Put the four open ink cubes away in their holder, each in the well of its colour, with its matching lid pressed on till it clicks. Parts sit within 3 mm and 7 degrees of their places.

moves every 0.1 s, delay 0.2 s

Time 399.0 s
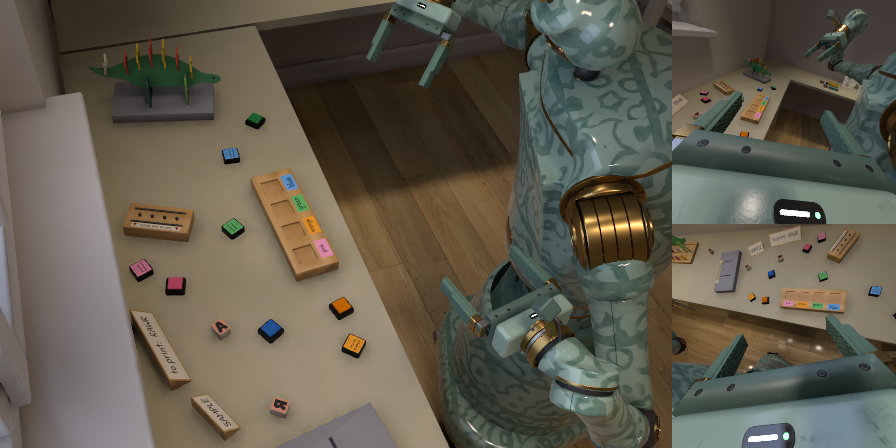C550 R539707510459573446430513570110e557712595 L565711410451508587587497549110e630766377

hold
R501496500e504492504 L501496500e504495499
R502488500500500501500e511478509 L502489500e510485496
R503480500e516467511 L503481500500500501500e513476494
R502478501e517467510 L502478500e512473494
R500482500e515472507 L499482500e511474495
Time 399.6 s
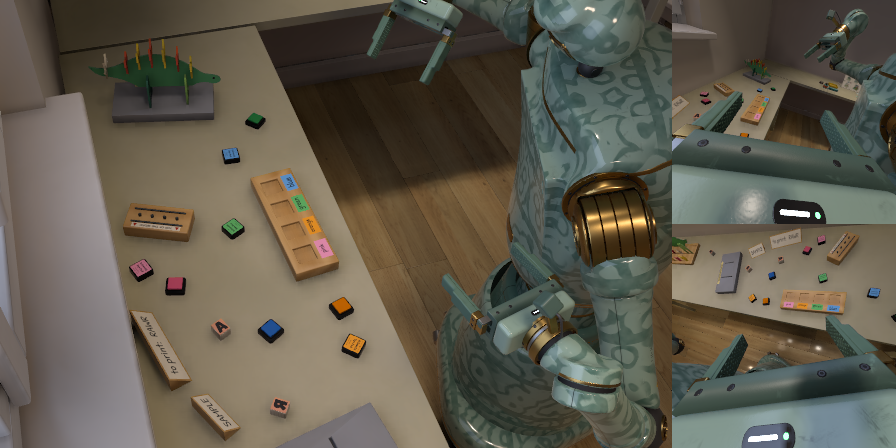C550 R539703510458573446430512570110e559708597 L565708410452508587587497549110e632763376

R498490500500500499500e510482505 L498490500500500499500e509482496
R498498500e505492503 L499497500e505492498
hold
hold
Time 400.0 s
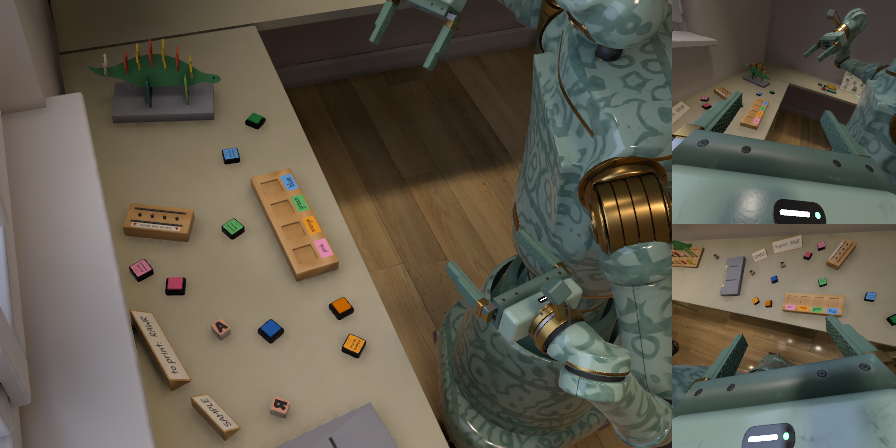C550 R539697510459573446430513570110e565696600 L565702410452508587587497549110e636753373

hold
hold
B501500503
B506498514
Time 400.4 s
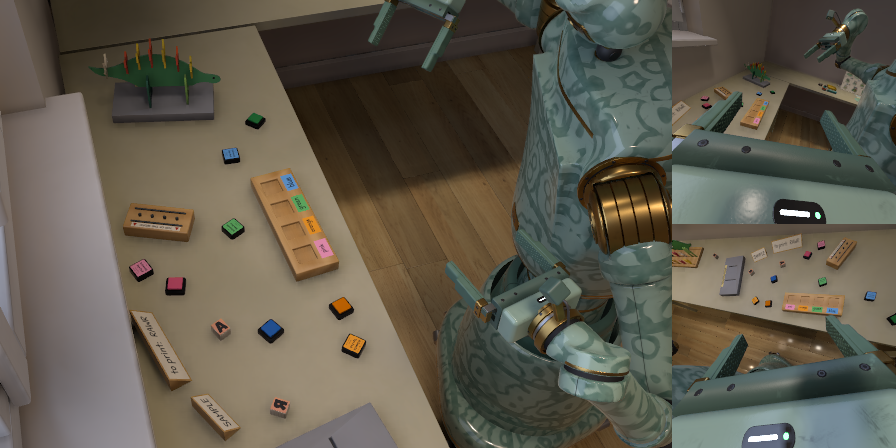C550 R539697510459573446430513570110e565695600 L565702410452508587587497549110e636753373

B512496528
B518494542
B523493553
R500499500 B526493561
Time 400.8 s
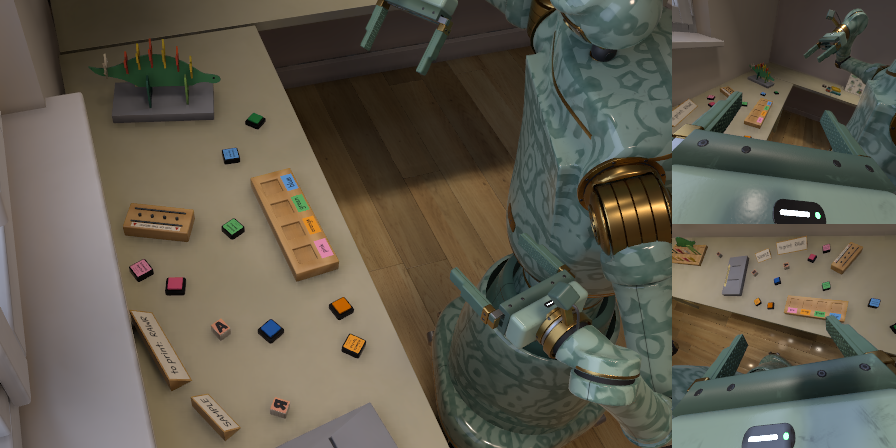C550 R534697505462573443426513566110e558695598 L566702407447508584584497554110e638753374

B528493564
B528492563
B525493558
B521494550
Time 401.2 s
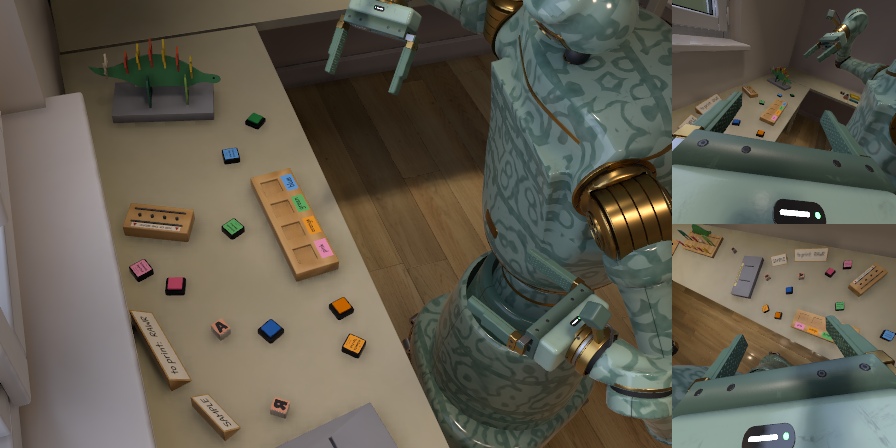C550 R520697488473573437415513552110e529695584 L569702398433508573573497568110e646753377

B516495538
B510497524
hold
hold
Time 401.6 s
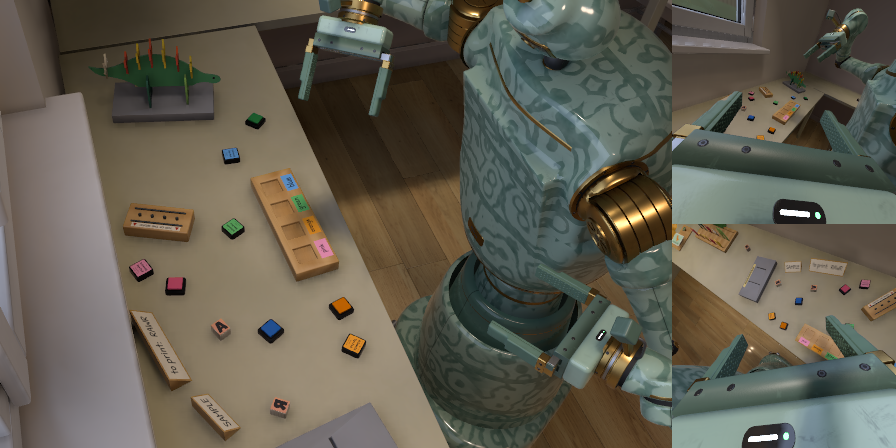C550 R512697474482573434409513540110e506695569 L572702391423508564564497577110e652753382

hold
hold
hold
hold
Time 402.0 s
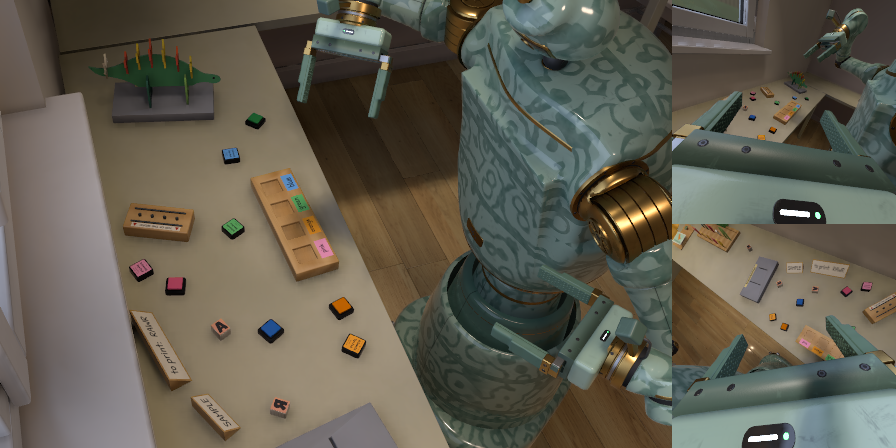C550 R512697474482573434409513539110e503695567 L573702391423508563563497578110e653753382

hold
Le509494500
Le523483500
Le532474500
L501500500e532471500
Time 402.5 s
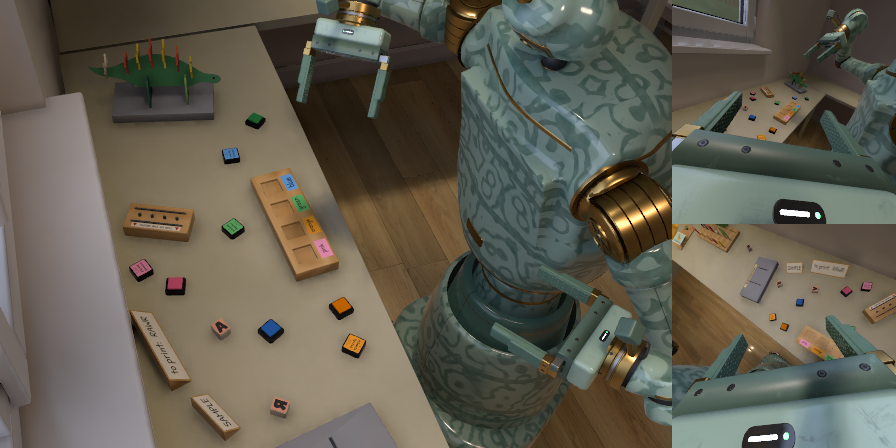C550 R512697474482573434409513539110e503695567 L573702391423508563563497577110e654752382

Le529470499
Le527468499
Le525467499
Le522466499
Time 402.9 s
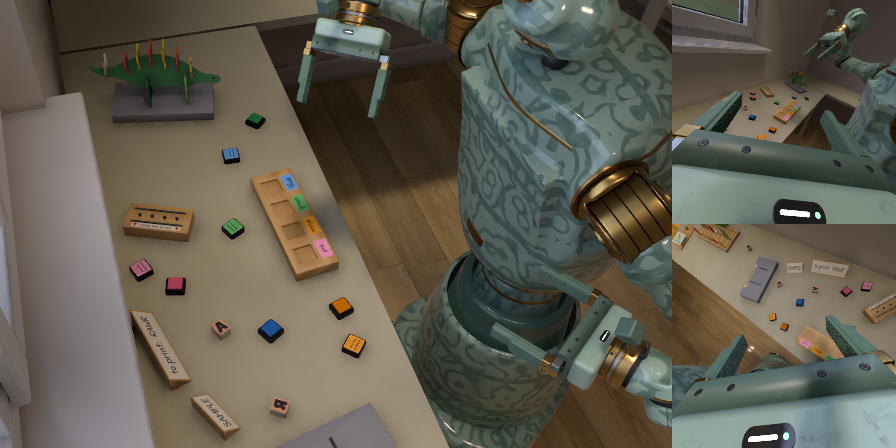C550 R512697474482573434409513539110e503695567 L573702391423508563563497577110e667740381

Le519465499
Le516468500
Re504489508
Re508478515 Le503493500
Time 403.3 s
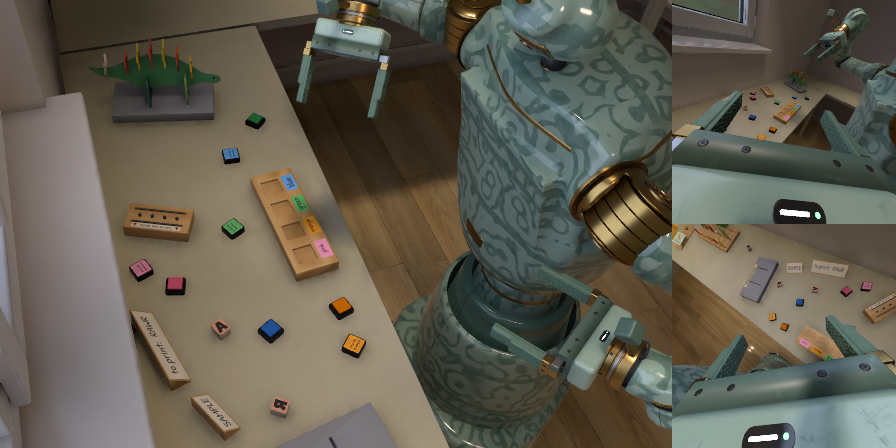C550 R512697474482573434409513539110e503695567 L573702391423508563563497577110e677725380

Re510475518
Re511475516
R500500501e512475514
R499500501501500501500e512473512
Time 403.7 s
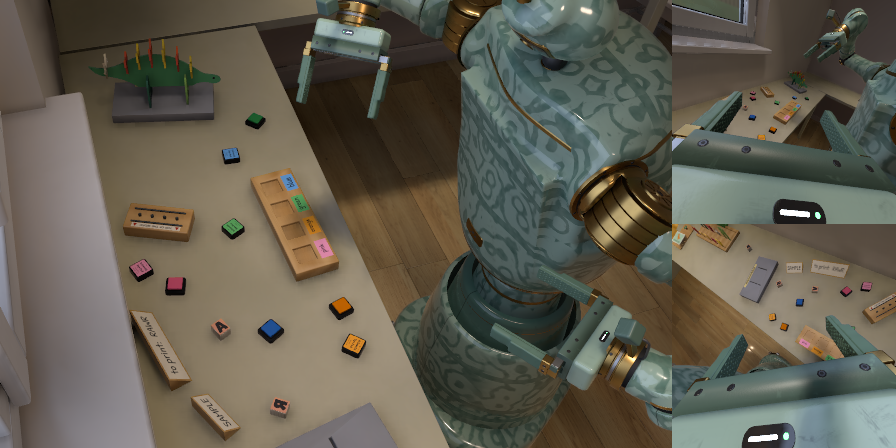C550 R512697474482573434409513539110e506688572 L573702391423508563563496577110e679720380

Re512475511 Le500500500
Re513476510
Re513477509
R500500501e513479508
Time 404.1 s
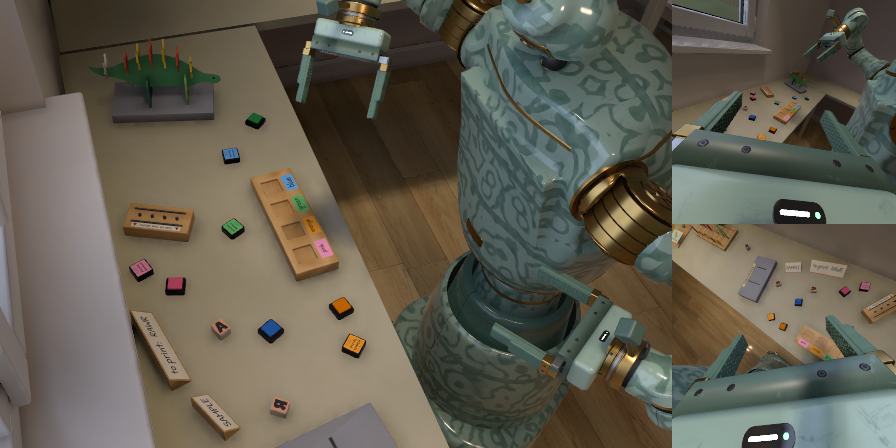C550 R512697474482573434409512539110e511677577 L573702391423508563563496577110e679720380

Re514478506
R500500501e515477505 L500500500
R500499501e515478505
R501501501500499500460e513482503 L498498500499499502460
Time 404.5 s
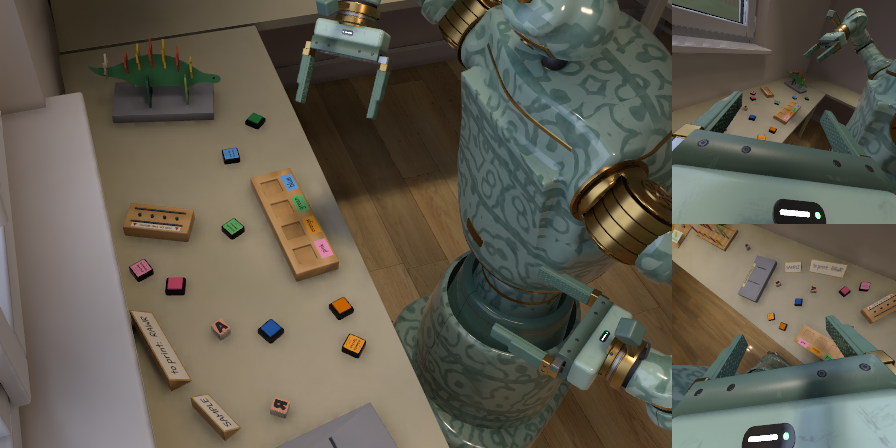C550 R512697474482573434409513539110e517668580 L573702391423508563563496577110e679720380

R504504500500494499460e506493501 L491493498499499506460
R507508498499488498460 L483488496499498510460
R509510495495481496500 L474481493499495514469
R508508490488479494500 L468475489501492518500
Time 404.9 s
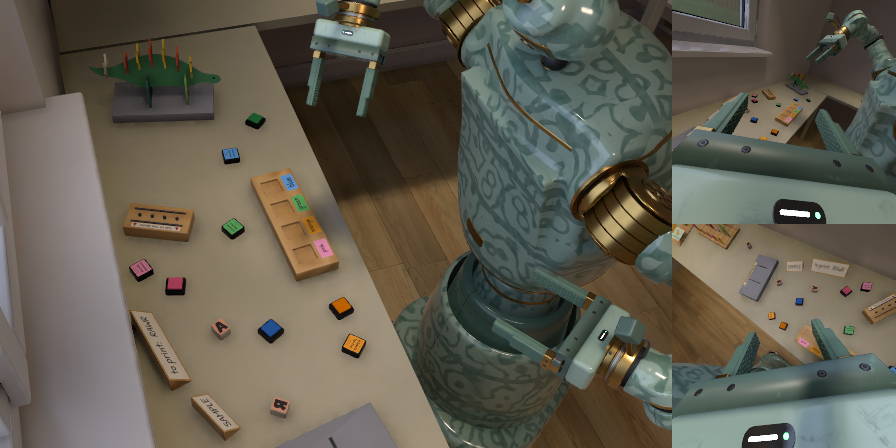C550 R513698473485573433407514535070e522661581 L571701390422505563563500578080e678721379

R500500484478485492500 L464469485506489519500
R488492481472494490500 L462467480510487517500
R475486483471506488500 L462468476515485514500
R464485488472515485500 L461473472519483511500
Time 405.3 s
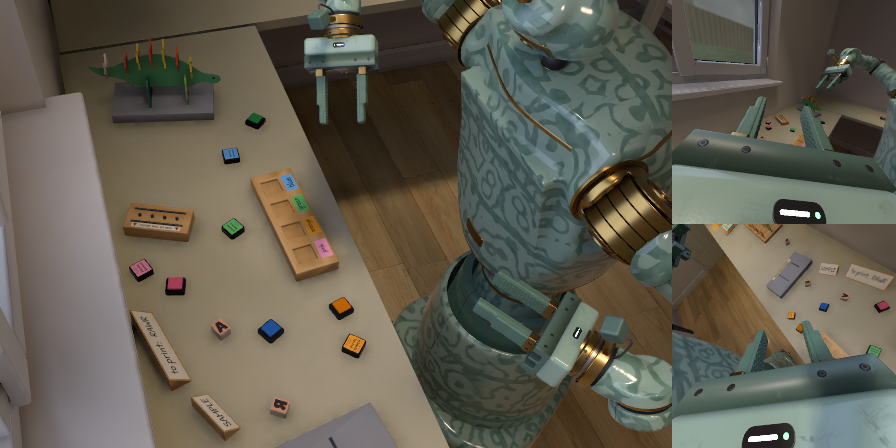C550 R515701469508560420403524508049e518672584 L558691386417484554553510584049e668727371

R455488496476520484500 L461482470522483506500
R449494503480523484500e505512508 L461493470524484500500
R446501509484526483500 L462506473525485495500
R446507515488527483500 L462518477524486490500e476480476
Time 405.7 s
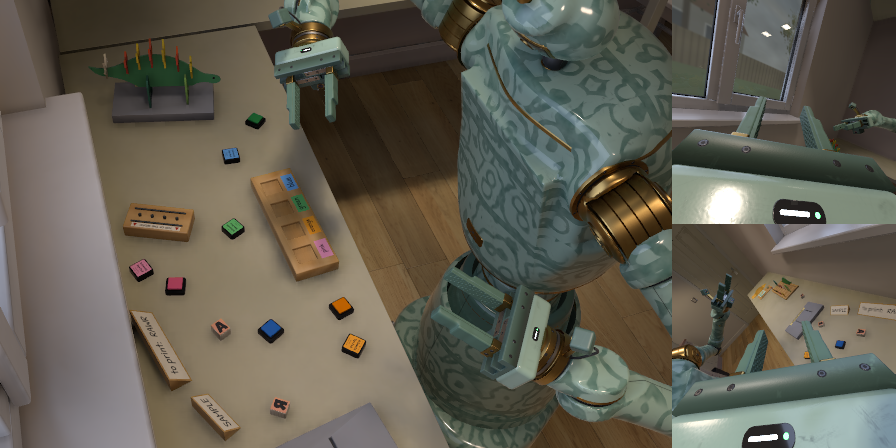C550 R500695465499524403411544511049e518685587 L541680376412461527532493594049e655730362

R447513521491527484500 L463529484522488485500e476472475
R450518525493526486500 L466538491519490481500e476464475
R455523528496524487500e503497502 L471542497514492480500e476463478
R461525528498522487500e502506504 L477544502510493479500e474479485
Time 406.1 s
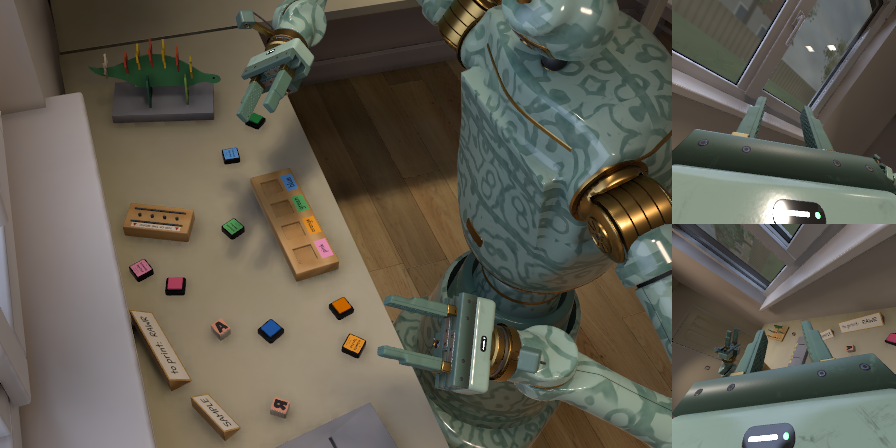C550 R478698471467508406432567530049e521681589 L524687367404471498511459591049e644722352

R465529531500522487500e502509505 L481547508506495477500e473494490
R468532533501522488500e502510504 L484549515502498476500
R472535536503521488500e502508505 L488550521497501475500
R476537537505520488500 L492549527494505474500
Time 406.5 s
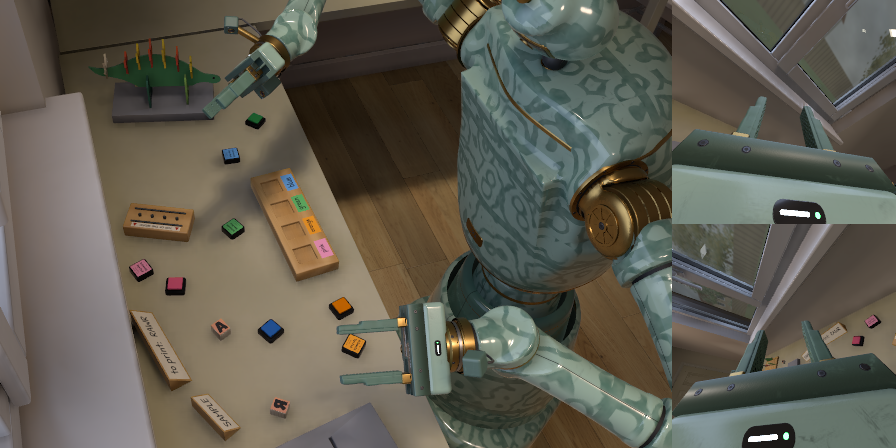C550 R461709484439513421458579545049e522682590 L513706368401502486487447584049e633714346

R480539539506520489500 L496546531490509475500
R484539540507519490500 L500543532488512477500
R489540542509518490500e504509505 L503539533487516479500
R493539542510517490500e505515506 L506536533487518481500
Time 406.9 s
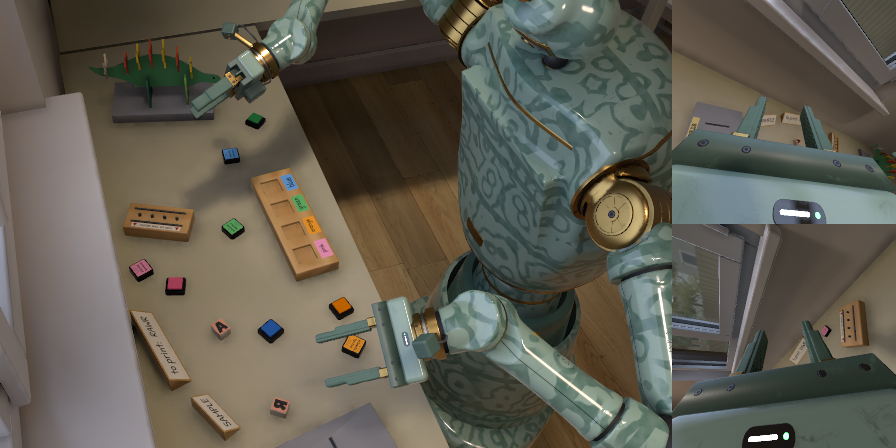C550 R451725500423529443488581558049e523684592 L510726379407535490476463590049e621719346

R498540542512515489500e506516507 L509533533488520483500
R501540543513514489500e506515506 L512531533489521484500
R505539543514513490500e506515505 L515530533490523485500
R509538544515511490500e506513504 L518529532491523485500
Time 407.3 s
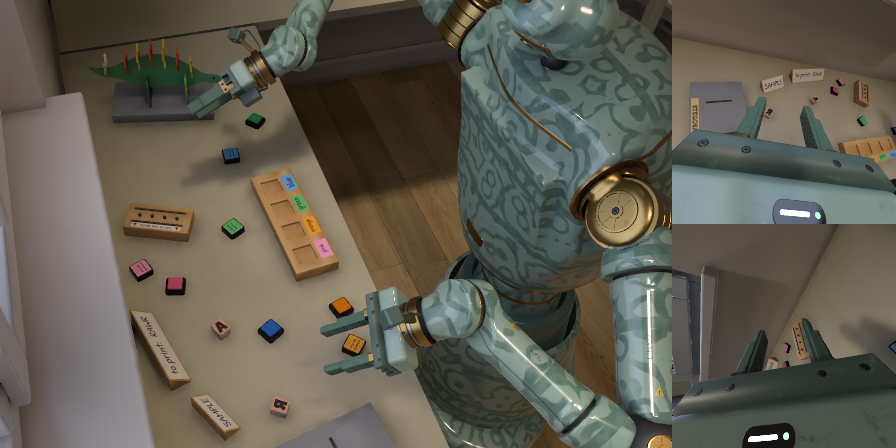C550 R449743519418548469515571569049e526690594 L513742393419558503494487599049e613722347

R513536544517509489500e507508506 L520526529493522486500
R516535544518507488500e506508504 L521522525495520488500
R519534543519505487500 L518517519496516490500
R521532543520502487500 L514512513497512493500
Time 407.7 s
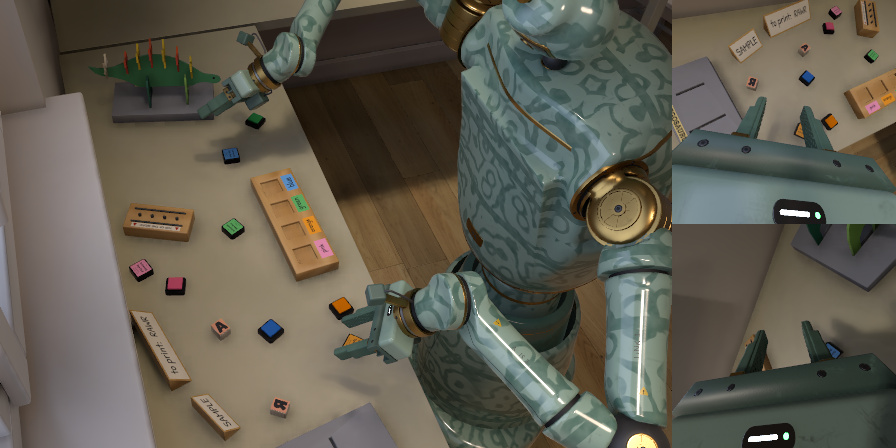C550 R453759537424565494537550578049e529695597 L521754406436575517526500597049e608723348

R522528540519500487500 L507506507499507496500
R523525535517498487500
R519520526513497489500
R515515519510497492500
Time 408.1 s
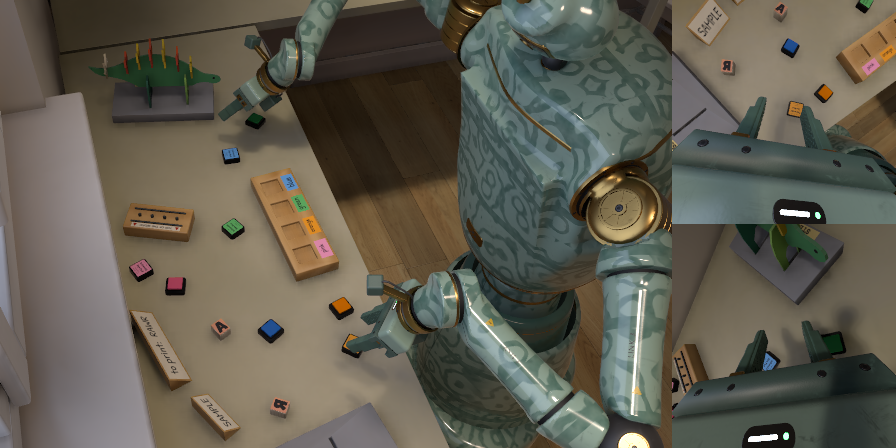C550 R463773555439578516547519586049e532697599 L527760412448582524543501590049e606723348

R508507510505499495500
R503502504502500498500 L501500500
hold
hold
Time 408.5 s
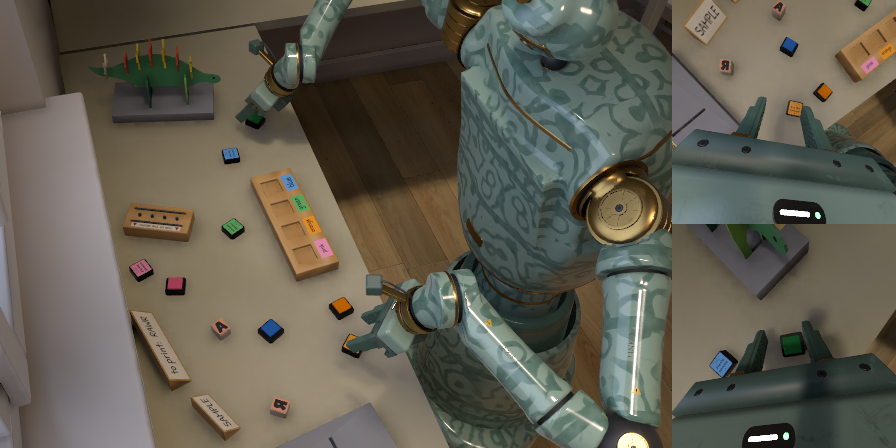C550 R470779563449582525545500589049e533698600 L527760412448582525544500590049e606723348

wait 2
R500498500
hold
L500499500
hold
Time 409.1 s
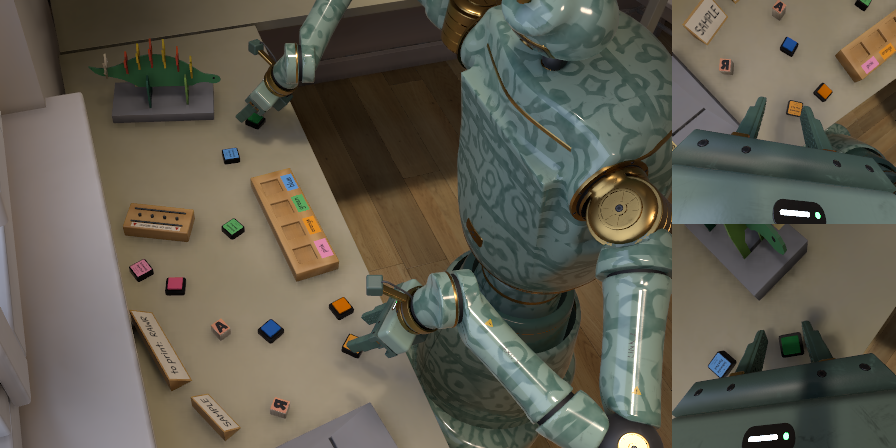C550 R470779563449582526545500589049e533698600 L527760412448582525543500590049e606723348

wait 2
R505501500
R510503499500501500500
R510508499
R506512499500501500500
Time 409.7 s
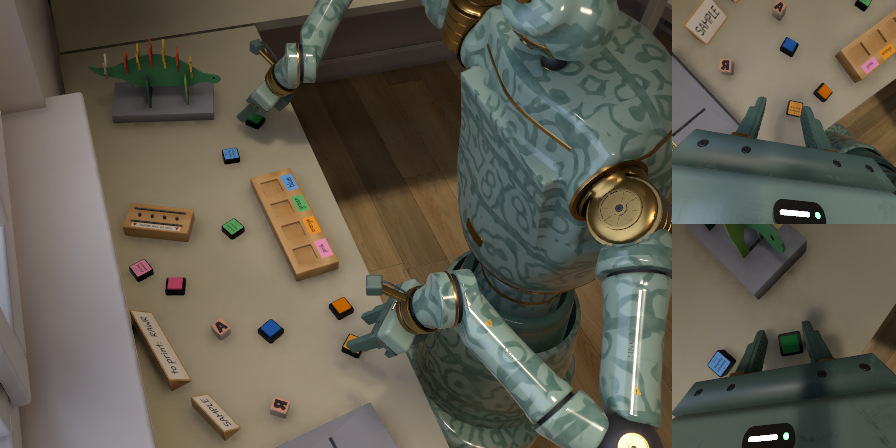C550 R471779563449582526546500589049e533698600 L527760412448582525543500590049e606723348

R502511500
R501507500
R501504500
hold
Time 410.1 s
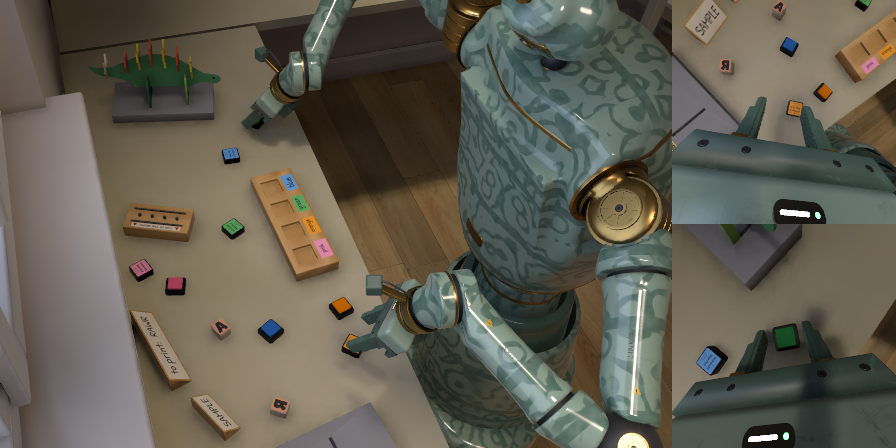C550 R473783563450582527547500588049e532699599 L527760412448582525543500590049e606723348

hold
R500499500500500500483
hold
hold
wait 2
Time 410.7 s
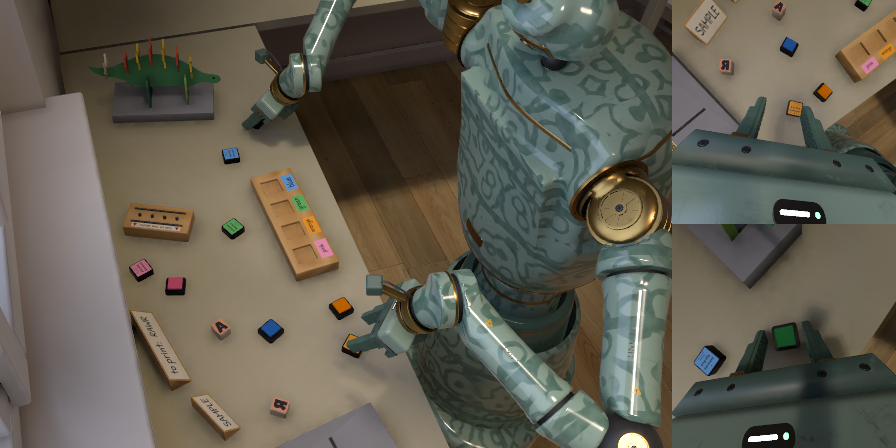C550 R473784563450582526547500588049e531699599 L527760412448582525543500590049e606723348

hold
R501498500
R501491500500500500496
R501482499500498500500
R502470493500493500500
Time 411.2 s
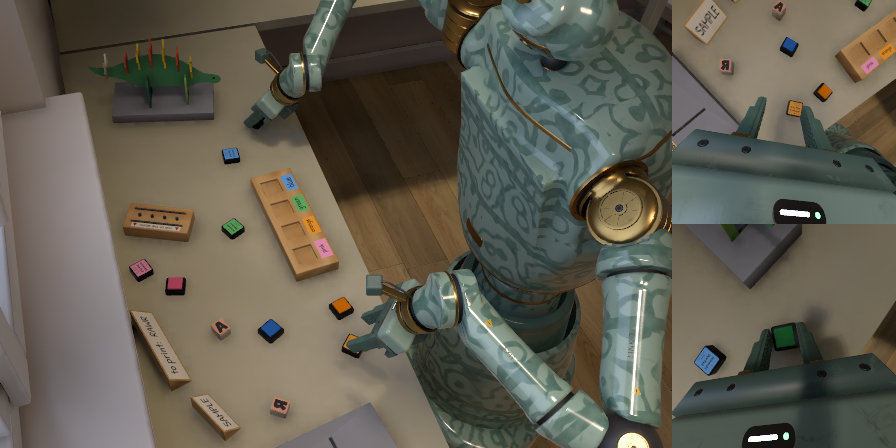C550 R473784563450582527547500588034e532699599 L527760412448582525543500590049e606723348

R504462487500488500500
R509465474500485500500
R513474461500483500500
R515485453500483500500
